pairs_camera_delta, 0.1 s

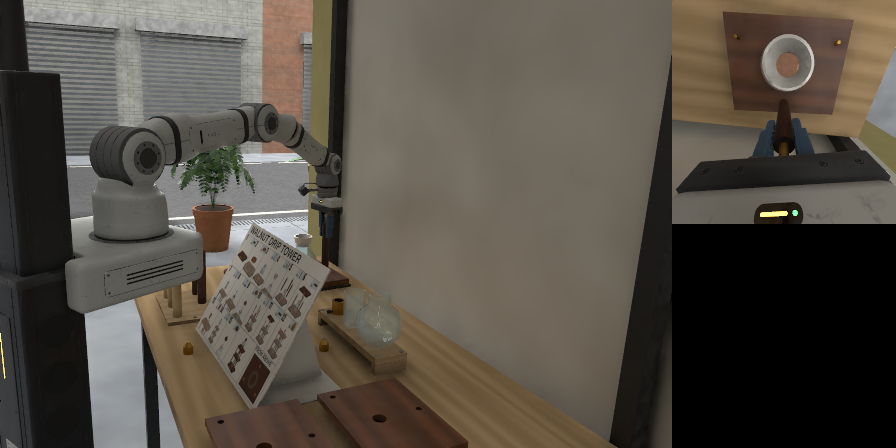R -33 29 1788, -3 98 22, -60 -19 77, 23. Base. Camera 1293, 3 -97 -22

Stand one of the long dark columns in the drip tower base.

position x=+0 y=+0 z=+1 rotation rx=-1.0 ry=+27.9 rz=+6.3 grip=-6 | base forward=+0 left=+0 turn_left=+0.0
